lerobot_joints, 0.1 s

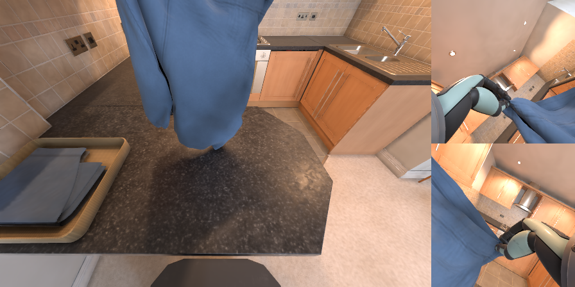R joints 136 67 -92 90 -114 59 -125, 595 -112 1364, 46 35 -82, 88 -5 47, 0, tips 14 37 103, 17 46 105, 4 44 104. L joints 109 62 -27 78 99 -76 40, 549 171 1513, 64 -44 -63, -56 30 -77, 0, tips 11 -40 101, 19 -46 105, 3 -46 104. Torso joints 240. Base. Head 0 39. Camera 146 1 1366, 69 0 -73, 0 -100 0
{"right_j1.pos": 136.5, "right_j2.pos": 66.7, "right_j3.pos": -92.4, "right_j4.pos": 90.1, "right_j5.pos": -113.9, "right_j6.pos": 59.2, "right_j7.pos": -125.2, "right_grip.pos": 0, "right_thumb_x.pos": 13.9, "right_thumb_y.pos": 37.4, "right_thumb_z.pos": 102.6, "right_index_x.pos": 17.2, "right_index_y.pos": 45.7, "right_index_z.pos": 104.9, "right_middle_x.pos": 4.4, "right_middle_y.pos": 44.2, "right_middle_z.pos": 103.6, "left_j1.pos": 109.1, "left_j2.pos": 61.9, "left_j3.pos": -27.1, "left_j4.pos": 78.2, "left_j5.pos": 99.2, "left_j6.pos": -75.9, "left_j7.pos": 39.9, "left_grip.pos": 0, "left_thumb_x.pos": 11.4, "left_thumb_y.pos": -39.5, "left_thumb_z.pos": 101.4, "left_index_x.pos": 18.6, "left_index_y.pos": -46.4, "left_index_z.pos": 105.2, "left_middle_x.pos": 3.2, "left_middle_y.pos": -45.7, "left_middle_z.pos": 103.7, "t1.pos": 239.9, "forward.pos": 0.0, "left.pos": 0.0, "turn_left.pos": 0.0, "pan.pos": 0.1, "tilt.pos": 39.0}

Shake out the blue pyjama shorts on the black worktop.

{"right_j1.pos": 139.7, "right_j2.pos": 67.2, "right_j3.pos": -94.1, "right_j4.pos": 91.0, "right_j5.pos": -117.9, "right_j6.pos": 61.9, "right_j7.pos": -126.2, "right_grip.pos": 0, "right_thumb_x.pos": 17.8, "right_thumb_y.pos": 66.7, "right_thumb_z.pos": 84.0, "right_index_x.pos": 16.3, "right_index_y.pos": 22.2, "right_index_z.pos": 91.8, "right_middle_x.pos": 4.2, "right_middle_y.pos": 35.5, "right_middle_z.pos": 98.5, "left_j1.pos": 109.5, "left_j2.pos": 63.7, "left_j3.pos": -30.5, "left_j4.pos": 82.4, "left_j5.pos": 93.7, "left_j6.pos": -78.2, "left_j7.pos": 48.0, "left_grip.pos": 0, "left_thumb_x.pos": 17.4, "left_thumb_y.pos": -66.4, "left_thumb_z.pos": 83.9, "left_index_x.pos": 15.6, "left_index_y.pos": -22.7, "left_index_z.pos": 91.9, "left_middle_x.pos": 3.6, "left_middle_y.pos": -37.0, "left_middle_z.pos": 99.3, "t1.pos": 239.9, "forward.pos": 0.0, "left.pos": 0.0, "turn_left.pos": 0.0, "pan.pos": 0.1, "tilt.pos": 39.0}
